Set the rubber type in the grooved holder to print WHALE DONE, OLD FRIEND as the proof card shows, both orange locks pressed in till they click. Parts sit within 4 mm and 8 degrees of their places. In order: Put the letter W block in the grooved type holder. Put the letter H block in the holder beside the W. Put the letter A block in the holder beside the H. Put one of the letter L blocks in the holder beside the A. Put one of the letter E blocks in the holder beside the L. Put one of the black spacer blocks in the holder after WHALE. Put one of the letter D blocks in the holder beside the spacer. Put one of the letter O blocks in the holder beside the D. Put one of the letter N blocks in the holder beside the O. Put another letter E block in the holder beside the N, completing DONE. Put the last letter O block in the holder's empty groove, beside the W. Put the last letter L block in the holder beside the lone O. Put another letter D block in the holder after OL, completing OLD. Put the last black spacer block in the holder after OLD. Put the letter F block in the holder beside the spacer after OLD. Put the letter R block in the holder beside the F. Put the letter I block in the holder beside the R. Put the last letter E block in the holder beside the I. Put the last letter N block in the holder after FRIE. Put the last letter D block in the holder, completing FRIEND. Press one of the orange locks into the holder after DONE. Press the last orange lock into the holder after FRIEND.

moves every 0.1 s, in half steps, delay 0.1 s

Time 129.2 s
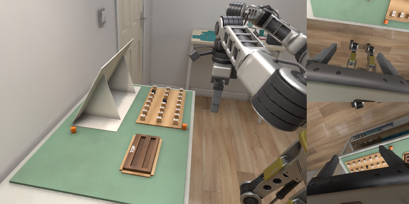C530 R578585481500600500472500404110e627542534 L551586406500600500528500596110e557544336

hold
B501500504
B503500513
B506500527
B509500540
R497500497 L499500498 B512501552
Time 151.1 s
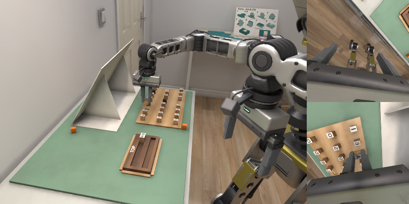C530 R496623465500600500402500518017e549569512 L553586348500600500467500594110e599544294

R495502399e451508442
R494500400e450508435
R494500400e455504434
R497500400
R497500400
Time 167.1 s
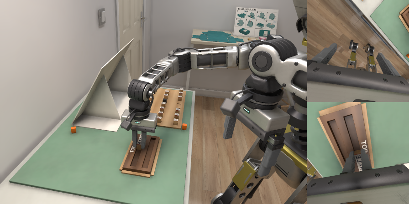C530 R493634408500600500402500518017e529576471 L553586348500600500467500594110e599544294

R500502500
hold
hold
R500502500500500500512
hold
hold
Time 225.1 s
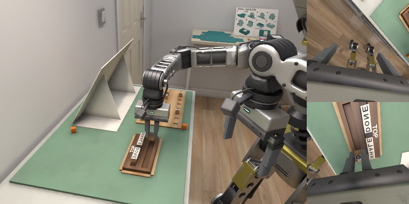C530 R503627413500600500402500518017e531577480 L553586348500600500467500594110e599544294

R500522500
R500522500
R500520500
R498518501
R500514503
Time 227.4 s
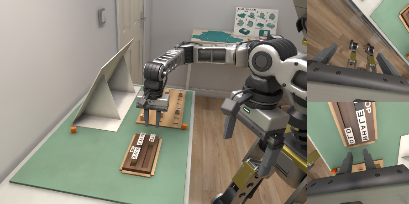C530 R503627435500600500402500518029e540575500 L553586348500600500467500594110e599544294

R501500607
R500500605
R500500605
R500500605
R500500605
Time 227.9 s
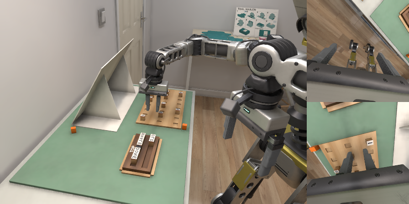C530 R504627463500600500402500518029e555571517 L553586348500600500467500594110e599544294

R502500604
R500500605
R501500607
R501500607
R502500604
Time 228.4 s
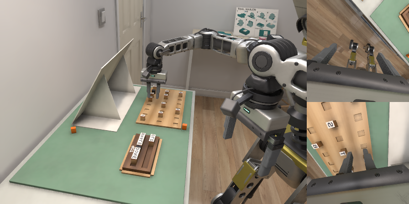C530 R504627491500600500402500518029e568566527 L553586348500600500467500594110e599544294

R502504601
R500508595
R502514576
R500516551
R500510526
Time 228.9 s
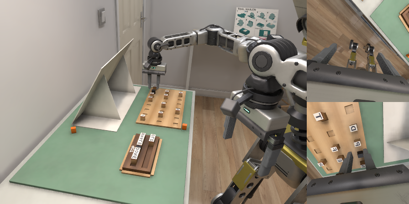C530 R504629515500600500402500518029e575564529 L553586348500600500467500594110e599544294

hold
hold
hold
R499516498
R499530498
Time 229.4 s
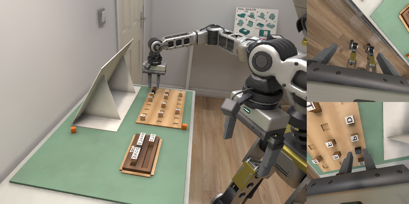C530 R504631517500600500402500518029e574564529 L553586348500600500467500594110e599544294

R500530500
R500518500
R500508500
hold
hold
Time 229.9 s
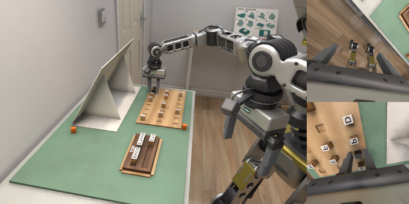C530 R504635517500600500402500518029e574564529 L553586348500600500467500594110e599544294

R500500500500500500471
hold
hold
hold
R500496500
R500478500
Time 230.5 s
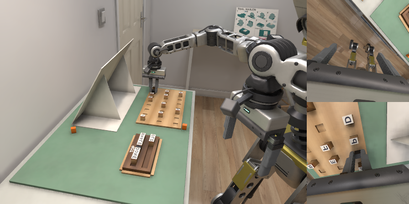C530 R504635517500600500402500518017e574564529 L553586348500600500467500594110e599544294

R499458496
R499446473
R499444444
R499464416
R498488396
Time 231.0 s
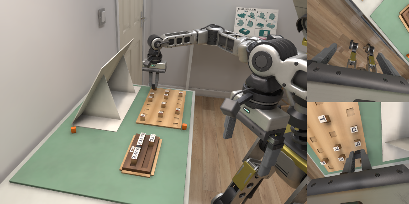C530 R504623506500600500402499518017e573564529 L553586348500600500467500594110e599544295

R497500387
R497500387
R499500388e449514472
R499500388e443510464
R499500388
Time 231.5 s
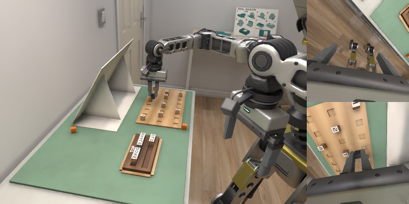C530 R503623476500600500402500518017e560568521 L553586348500600500467500594110e599544294

R499502388
R499500388
R498500389
R498500389
R498500386
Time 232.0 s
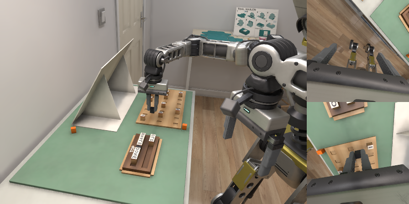C530 R503623446500600500402500518017e543573506 L553586348500600500467500594110e599544295

R498500386
R499502388
R499506390e461502416
R498510399
R499516422
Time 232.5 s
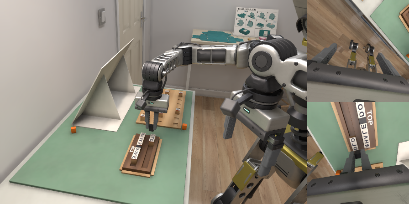C530 R503624417500600500402500518017e531575483 L553586348500600500467500594110e599544295

R500518446
R501514473
hold
hold
R498500501
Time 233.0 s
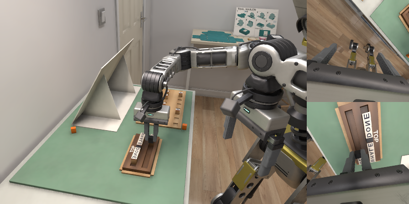C530 R503627410500600500402500518017e530577476 L553586348500600500467500594110e599544295

hold
R499508498
R499516498
R500522500
R500522500
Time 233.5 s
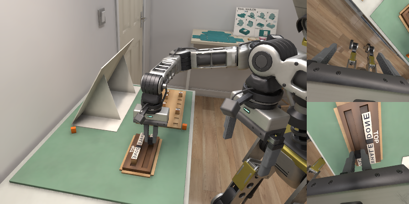C530 R502630409500600500402500518017e530578476 L553586348500600500467500594110e599544295

R500520500
R501518502
R500514503
R501512504
R500506503
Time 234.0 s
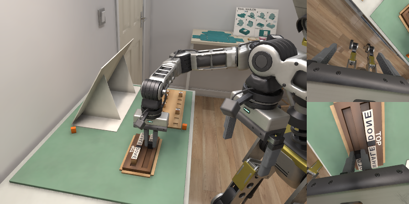C530 R502634410500600500402500518017e530580477 L553586348500600500467500594110e599544295

hold
R500500500
hold
R500500500500500500512
hold
hold
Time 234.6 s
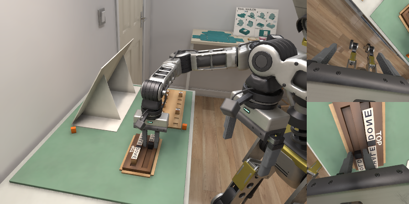C530 R502634410500600500402500518029e530580477 L553586348500600500467500594110e599544295

hold
R500496500
R500480500
R501464507
R506462539
R513472574
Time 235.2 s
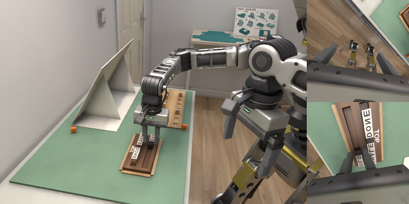C530 R503629413500600500402500518029e531577480 L553586348500600500467500594110e599544295

R517484597
R519496603
R520500605
R520500607
R520500607
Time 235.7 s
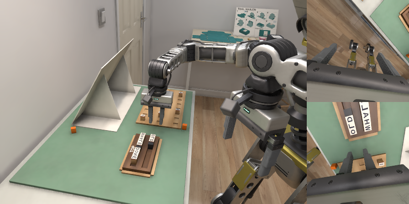C530 R508626440500600500402500518029e542575504 L553586348500600500467500594110e599544294

R520502607
R518500606
R518500606
R518500606
R520500607
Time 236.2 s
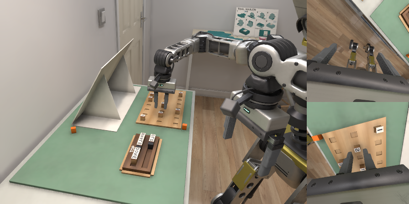C530 R513627469500600500402500518029e562569523 L553586348500600500467500594110e599544294

R520500607
R520500605
R519504603
R518508599
R514514578
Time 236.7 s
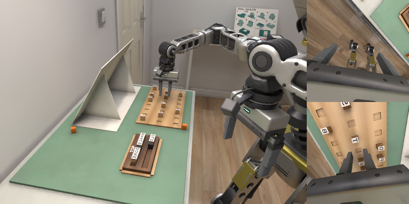C530 R518627497500600500402500518029e581561531 L553586348500600500467500594110e599544294

R509514552
R504510525
hold
hold
hold
R499516498
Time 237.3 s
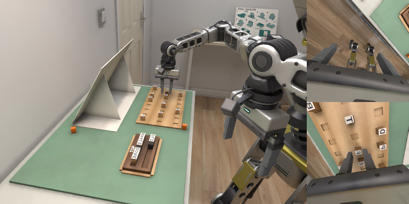C530 R520630504500600500402500518029e584559532 L553586348500600500467500594110e599544295

R499530498
R500528500
R500518500
R501510502
hold
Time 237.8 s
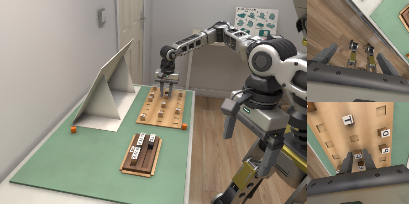C530 R520635503500600500402500518029e583560532 L553586348500600500467500594110e599544295

hold
R500498500500500500471
hold
hold
hold
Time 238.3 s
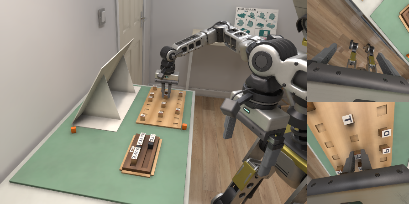C530 R520635504500600500402500518017e583560532 L553586348500600500467500594110e599544295

R500498500
R500482500
R499462496
R495446478
R492442455
R485460427
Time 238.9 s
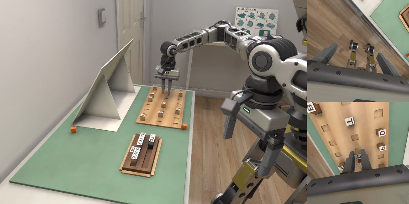C530 R519626501500600500402500518017e582560532 L553586348500600500467500594110e599544295

R483486406
R481500397
R480502395
R481500397e423526462
R483500396
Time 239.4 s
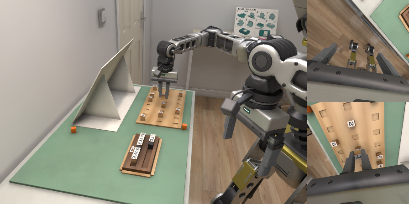C530 R514623475500600500402500518017e564568524 L553586348500600500467500594110e599544295

R481500397
R480502395
R480500395
R481500397
R483500396
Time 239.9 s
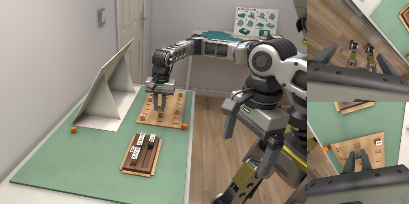C530 R509623448500600500402500518017e545574507 L553586348500600500467500594110e599544295

R481500397
R481500397
R481500397e456500410
R483506399
R484512407
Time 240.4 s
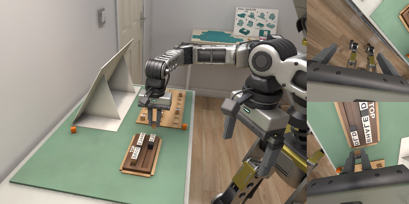C530 R504623420501600500402500518017e532576483 L553586348500600500467500594110e599544295

R489518429
R491518453
R494512477
hold
hold
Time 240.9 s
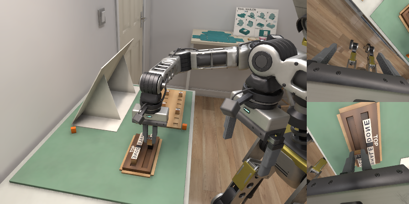C530 R502627406500600500402500518017e529577473 L553586348500600500467500594110e599544295

R501500502
hold
hold
R500508500
R500518500
R500522500
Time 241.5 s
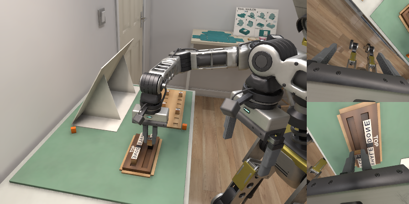C530 R502628406500600500402500518017e529578473 L553586348500600500467500594110e599544294

R500522500
R500520500
R501518502
R501516502
R501512504
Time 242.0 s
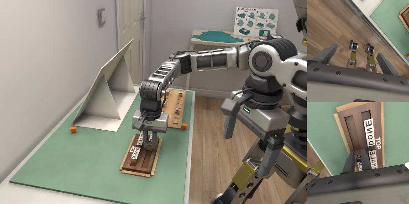C530 R502633406500600500402500518017e530580473 L553586348500600500467500594110e599544294

R500506503
hold
hold
R500500500500500500512
hold
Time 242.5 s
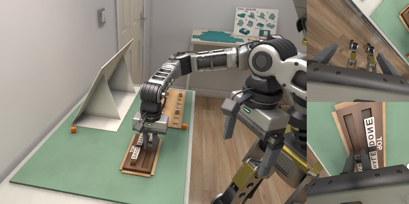C530 R502634407500600500402500518023e530581473 L553586348500600500467500594110e599544294

hold
hold
R501488502
R500470503
R508460522
R521466558
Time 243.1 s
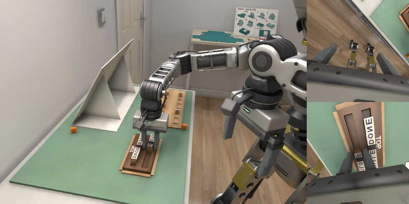C530 R502630407500600500402500518029e530579475 L553586348500600500467500594110e599544294

R529480587
R535490600
R537498604
R538502605
R537502606
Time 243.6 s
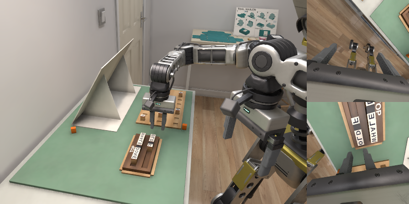C530 R511626431499600500402500518029e540576501 L553586348500600500467500594110e599544294

R537500606
R537500606
R538500605
R536500605
R536500605
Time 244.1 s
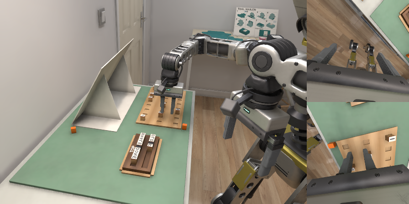C530 R521627460500600500402500518029e562569523 L553586348500600500467500594110e599544294

R538500605
R538500605
R536500605
R536500605e597462522
R537502604e592468513
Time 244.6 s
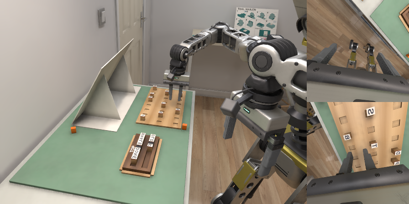C530 R531627490500600500402500518029e588558533 L553586348500600500467500594110e599544294

R536504602e585470506
R530510589e565476501
R521516565
R513516538
R505506516
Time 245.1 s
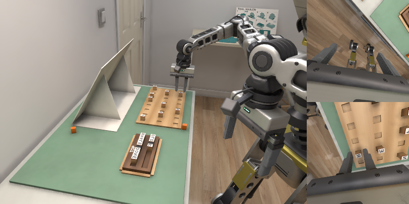C530 R538629510500600500402500518029e603552533 L553586348500600500467500594110e599544294

hold
hold
R500500500
R500508500
R500524500
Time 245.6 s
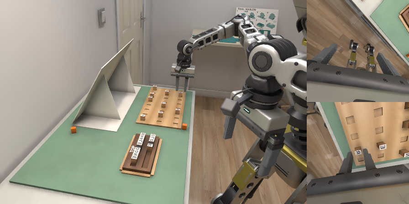C530 R539630511500600500402500518029e603552533 L553586348500600500467500594110e599544294

R500530500
R500524500
R500514500
hold
hold
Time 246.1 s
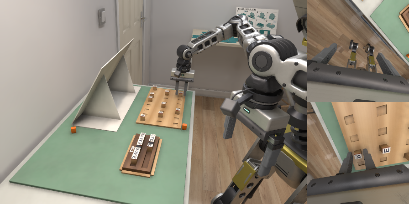C530 R539635511500600500402500518029e601553533 L553586348500600500467500594110e599544295

R499500498500500500471
hold
hold
hold
R500496500
R500480500
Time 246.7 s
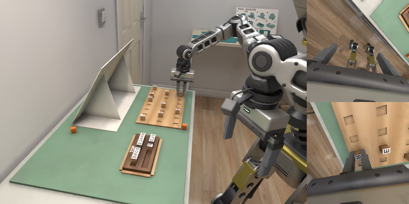C530 R539635511500600500402500518017e601553533 L553586348500600500467500594110e599544295

R499460496
R494444477
R484442454
R474462426
R467488408
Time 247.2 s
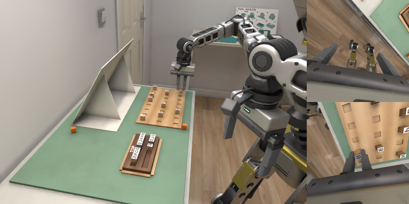C530 R536623504500600500402500518017e598553533 L553586348500600500467500594110e599544295

R464500398
R464502395
R466500397
R466500397
R463500396
